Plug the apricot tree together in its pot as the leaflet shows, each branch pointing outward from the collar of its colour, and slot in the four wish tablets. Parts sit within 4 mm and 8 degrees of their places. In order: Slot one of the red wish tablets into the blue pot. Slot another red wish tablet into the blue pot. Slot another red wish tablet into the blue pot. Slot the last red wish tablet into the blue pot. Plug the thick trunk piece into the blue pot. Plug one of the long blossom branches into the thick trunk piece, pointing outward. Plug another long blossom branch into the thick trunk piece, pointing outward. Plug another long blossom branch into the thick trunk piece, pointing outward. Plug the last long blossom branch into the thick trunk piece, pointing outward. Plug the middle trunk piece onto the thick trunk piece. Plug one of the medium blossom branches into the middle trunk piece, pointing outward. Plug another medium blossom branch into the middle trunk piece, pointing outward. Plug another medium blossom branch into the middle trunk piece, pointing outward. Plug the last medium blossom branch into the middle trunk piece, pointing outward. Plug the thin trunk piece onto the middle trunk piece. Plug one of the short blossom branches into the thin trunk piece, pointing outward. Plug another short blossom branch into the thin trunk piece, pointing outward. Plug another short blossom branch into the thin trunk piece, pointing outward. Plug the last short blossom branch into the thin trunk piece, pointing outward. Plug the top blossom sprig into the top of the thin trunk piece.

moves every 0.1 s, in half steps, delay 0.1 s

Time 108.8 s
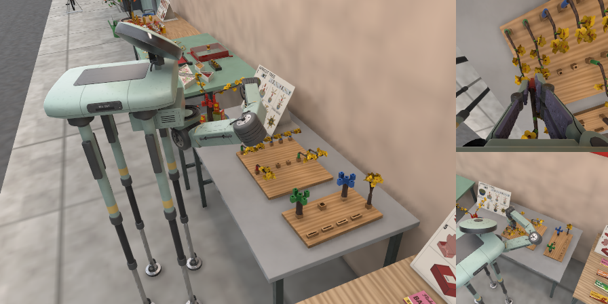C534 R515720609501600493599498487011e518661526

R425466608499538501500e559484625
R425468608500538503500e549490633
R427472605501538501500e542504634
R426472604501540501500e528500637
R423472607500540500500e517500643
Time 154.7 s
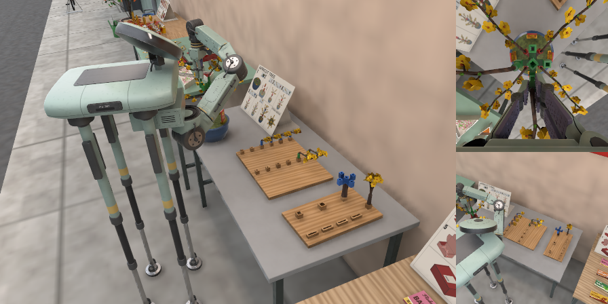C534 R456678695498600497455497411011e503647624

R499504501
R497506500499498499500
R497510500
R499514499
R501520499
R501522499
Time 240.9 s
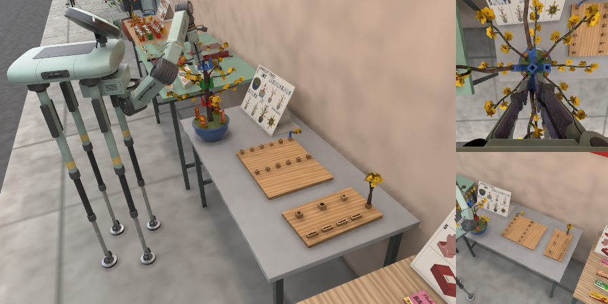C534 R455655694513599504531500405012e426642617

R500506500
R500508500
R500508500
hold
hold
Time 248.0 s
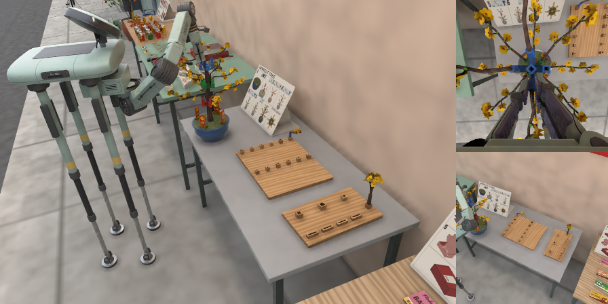C534 R458656694513599503530499405012e427642618

R500492503
R497494506
R497498506
R500502503
R500506500
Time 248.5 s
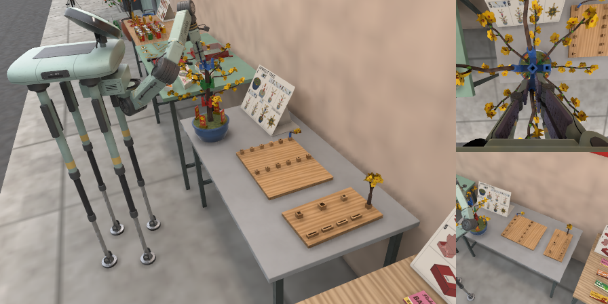C534 R458655695513599504530499405012e427641619

R500506500
R500508500
R500506500
R500506500
hold
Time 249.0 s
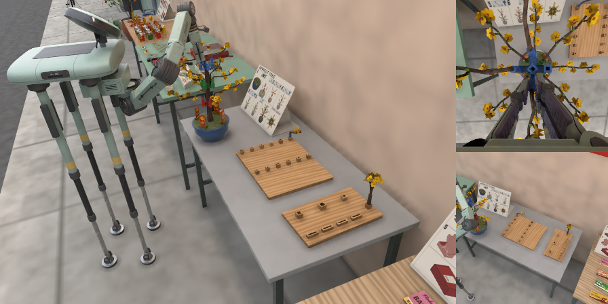C534 R458656695514599504530499405012e427642619

hold
R501498499
R501492499
R496492496
R491494492
R491500492
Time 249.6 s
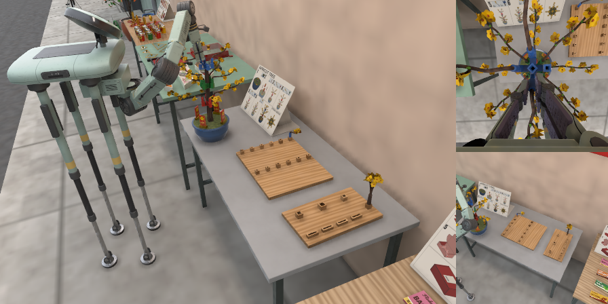C534 R457655694514599504530499405012e426642618

hold
R500504500
R500506500
R500508500
R500506500
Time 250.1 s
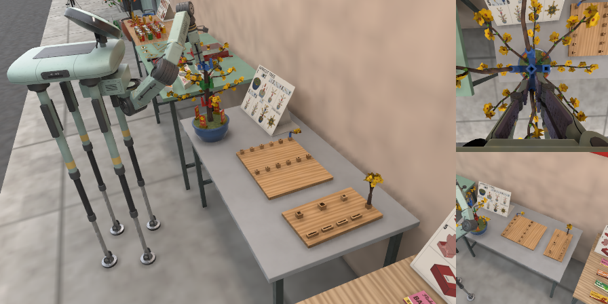C534 R456656693513599504530499405012e426642617

hold
R500504500
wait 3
R503498500
R501492501
R500492503
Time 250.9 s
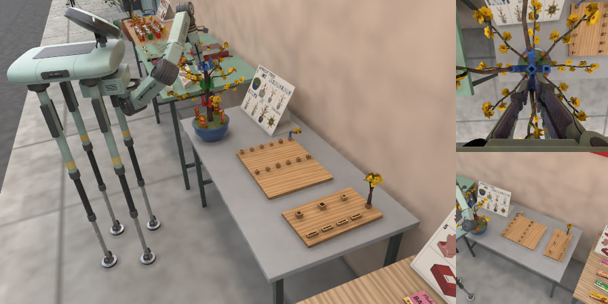C534 R457655694513599504530499405012e426642618

R497494506
hold
R500502503
R500504500
R500506500
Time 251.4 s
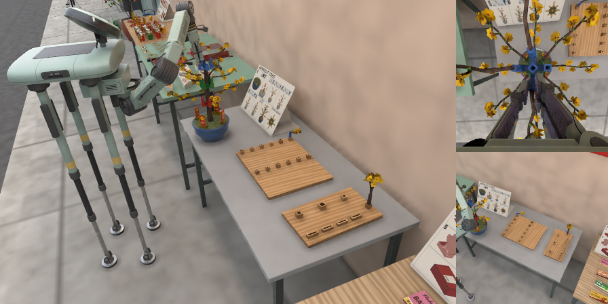C534 R456655694513599504530499405012e426641618

R500508500
R500508500
hold
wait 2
R500496500
R503490500
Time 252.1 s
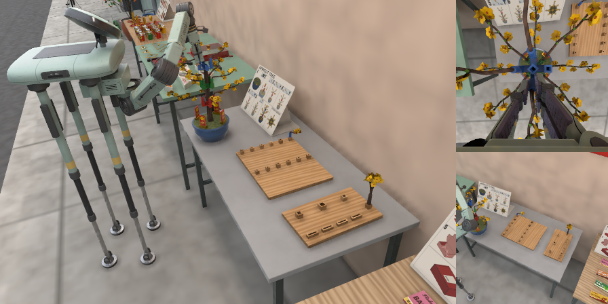C534 R456656694513599504530499405012e426642618

R508490500
R516496498
R513500498
R506502500
R500504500
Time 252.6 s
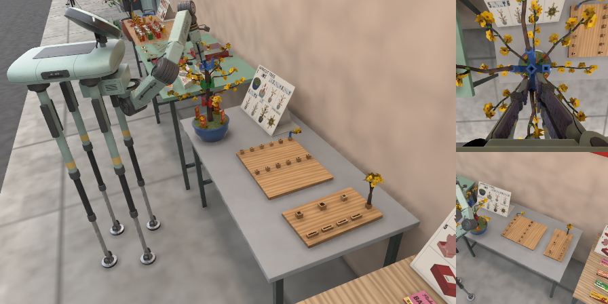C534 R459655694513599504530500405012e427641619

R500506500
R500508500
R500508500
hold
hold
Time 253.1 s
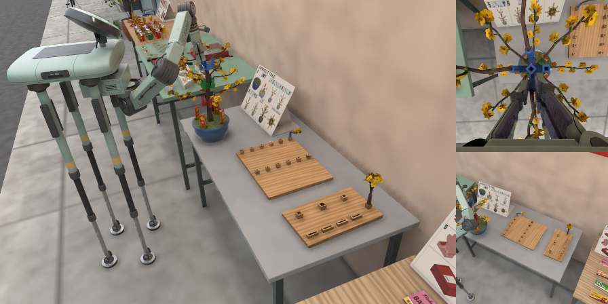C534 R458656694514599504530499405012e427642618

hold
hold
hold
R503500500
R501494501
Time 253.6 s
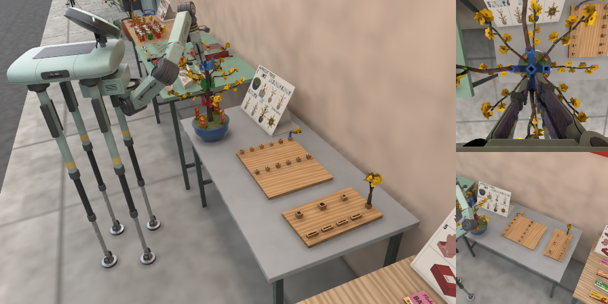C534 R458656694514599504530499405012e427642618

R500492503
R497494506
hold
R500502503
R500506500
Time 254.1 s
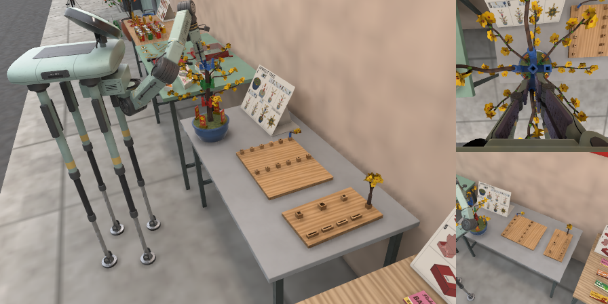C534 R458655695513599504530499405012e427641619

R500506500
R500506500
R500506500
R500506500
hold
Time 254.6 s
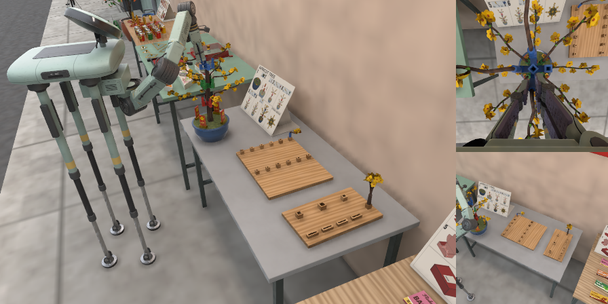C534 R458656695514599504530499405012e427642619

hold
R503498500
R500492500
R491492494
R482494490
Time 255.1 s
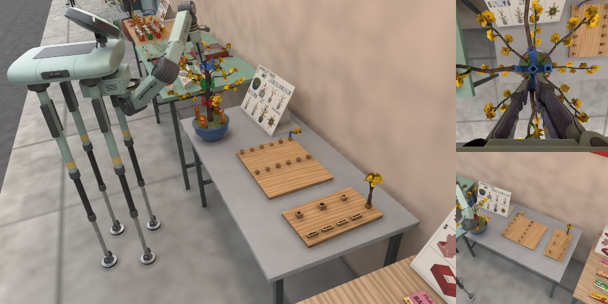C534 R458655695513599504530499405012e427641619

R486500492
hold
R500504500
R500506500
R500508500
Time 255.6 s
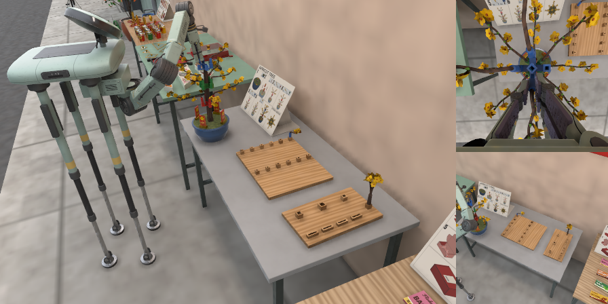C534 R456655694513599504530499405012e426642617

R500508500
hold
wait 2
R500496500
R501490501
R513490504
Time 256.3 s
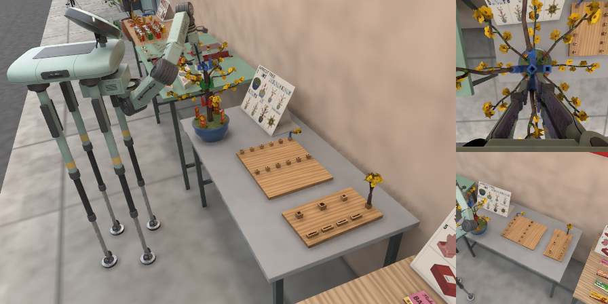C534 R456656694513599504530499405012e426641617

R521496507
R518500507
R507502504
R501504501
R501506499
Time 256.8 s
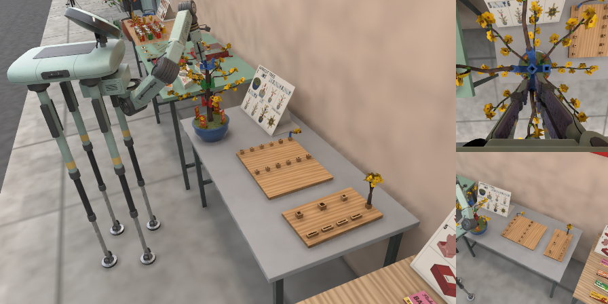C534 R459655695513599503530499405012e427641619

R501508499
R500508500
hold
hold
hold
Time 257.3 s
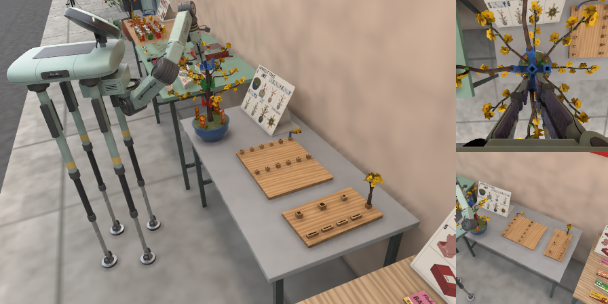C534 R459656695514599504530500405012e427641619

hold
R500500500
R500494500
R500488500
R500484500e503498508
hold
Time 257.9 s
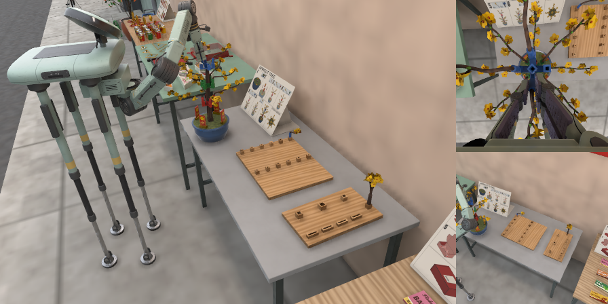C534 R459654695513599504530499405012e427641620

hold
R500500500
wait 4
R497502497
R494504494497500500500
R494506494
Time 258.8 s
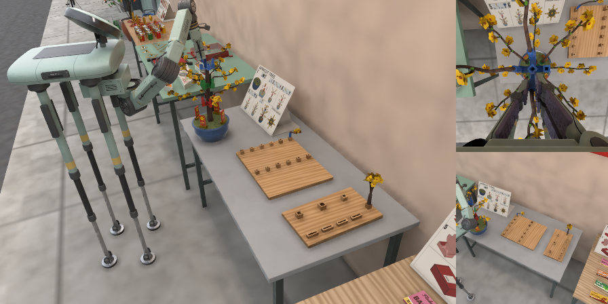C534 R458653695514599504530499405012e427641620

R499510499
hold
R503512500
R501512499
R501512499
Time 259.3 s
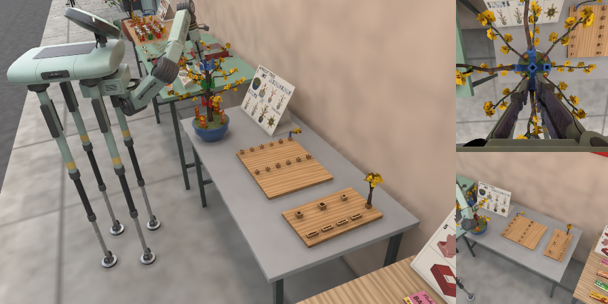C534 R458655694514599502530498405012e427642619

R500508500
R500506500
R501506501
hold
hold
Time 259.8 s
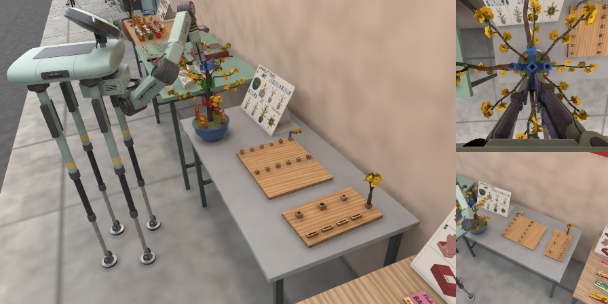C534 R458656694514599502530498405012e427642619

hold
R503498500
R501494499
R500492500
R496494499
R497498500
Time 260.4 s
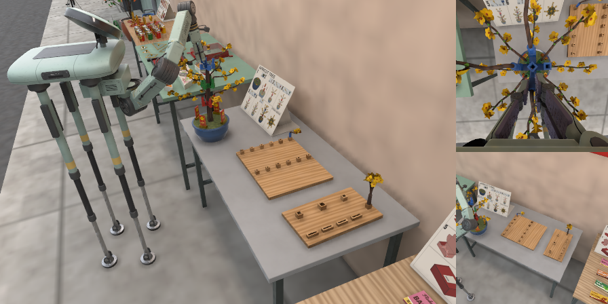C534 R458655694513599502530498405012e427641619

R497502500
R500506500
R500508500
R500508500
R500506500
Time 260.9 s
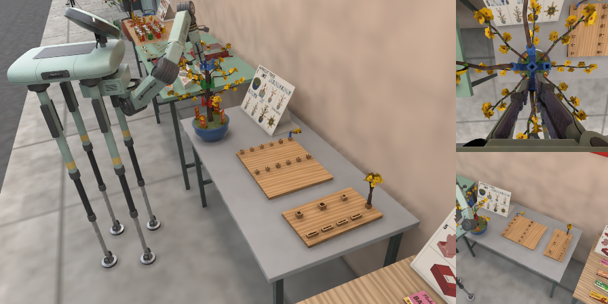C534 R457656694514599502530498405012e427642618

hold
hold
hold
hold
R501498501
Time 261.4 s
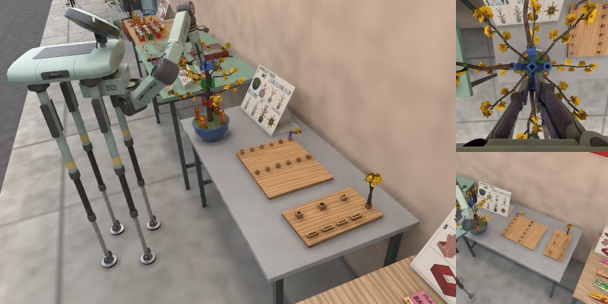C534 R457656694514599502530498405012e427642618

R501494501
R506492503
R507496501
hold
R503502500
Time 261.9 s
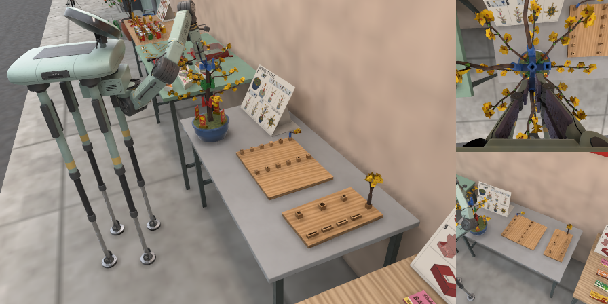C534 R458655694513599502530498405012e427641619

R501504501
R500506500
R500508500
R500508500
hold
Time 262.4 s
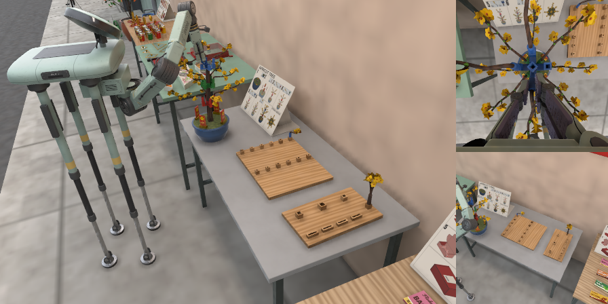C534 R458656694514599502530498405012e427642619

hold
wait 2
R503498500
R501494499
R499494499
R496494496
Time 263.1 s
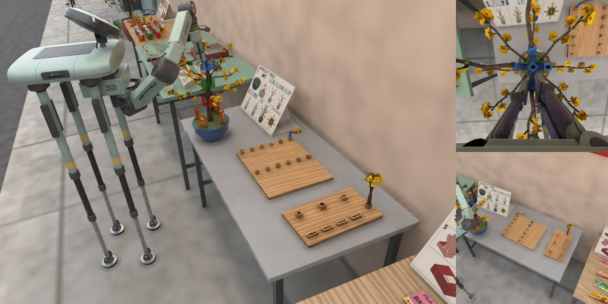C534 R459655694513599502530498405012e427641619

R497498497
R499502499
R500506500
R500506500
R500508500
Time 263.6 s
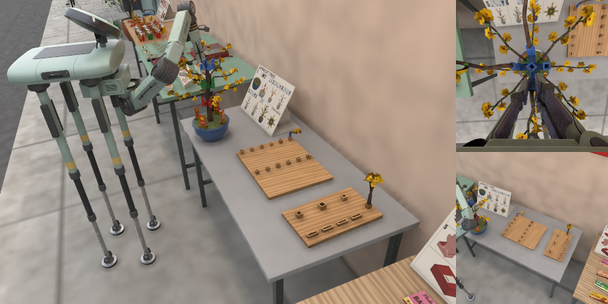C534 R458655694513599502530498405012e427642619

R500508500
hold
hold
hold
hold
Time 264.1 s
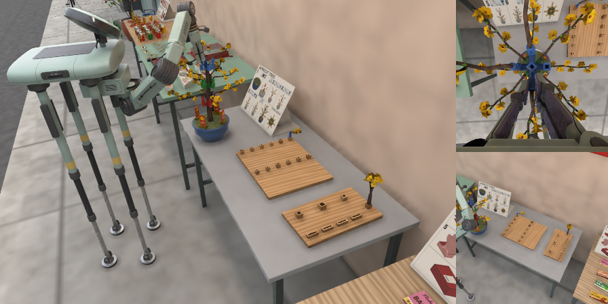C534 R458656694514599502530498405012e427642618

R503500500
R501494501
R501492504
R499494507
R499500504
hold
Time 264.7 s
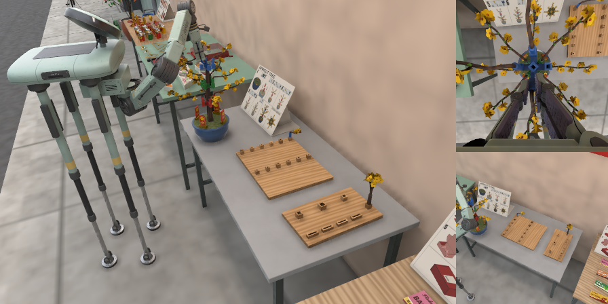C534 R458655695513599502530498405012e427641619

R500504500
R500506500
R500508500
R500508500
hold
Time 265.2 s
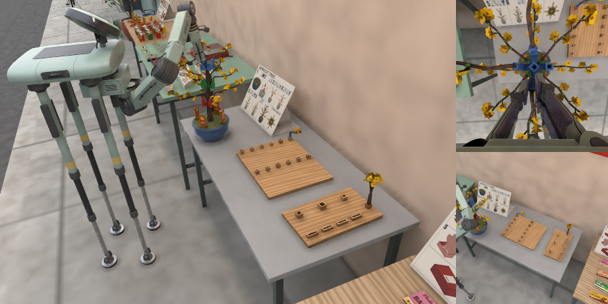C534 R458656694514599502530498405012e427641619

hold
hold
R501498501
R500492500
R497490497
R494494494
